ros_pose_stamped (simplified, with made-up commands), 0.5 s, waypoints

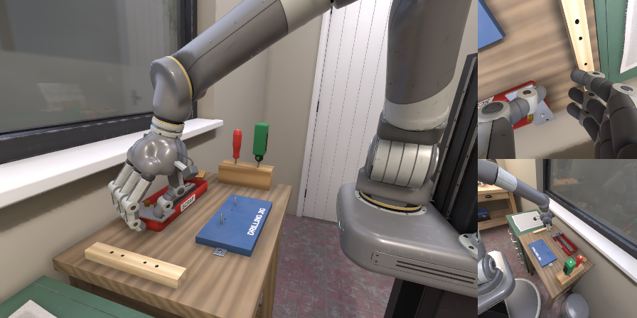R 560 236 932, 25 9 -97, 38 91 18, 34, tips 0 -30 175, 30 28 178, 0 28 178, -30 28 178. Camera 242 616 1200, 29 -91 -29, -95 -32 5
pose: {position: {x: 0.5604, y: 0.2362, z: 0.9324}, orientation: {x: 0.204, y: 0.970, z: 0.068, w: 0.113}}
gripper: {position: 0.0341}
thumb: {thumb_x: 0.0000, thumb_y: -0.0297, thumb_z: 0.1753}
index: {index_x: 0.0303, index_y: 0.0279, index_z: 0.1779}
middle: {middle_x: 0.0000, middle_y: 0.0276, middle_z: 0.1776}
ring: {ring_x: -0.0303, ring_y: 0.0278, ring_z: 0.1777}

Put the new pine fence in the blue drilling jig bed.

pose: {position: {x: 0.5410, y: 0.3042, z: 0.9344}, orientation: {x: 0.001, y: 0.987, z: 0.085, w: 0.137}}
thumb: {thumb_x: 0.0000, thumb_y: -0.0293, thumb_z: 0.1752}
index: {index_x: 0.0303, index_y: 0.0280, index_z: 0.1778}
middle: {middle_x: 0.0000, middle_y: 0.0273, middle_z: 0.1775}
ring: {ring_x: -0.0303, ring_y: 0.0275, ring_z: 0.1776}
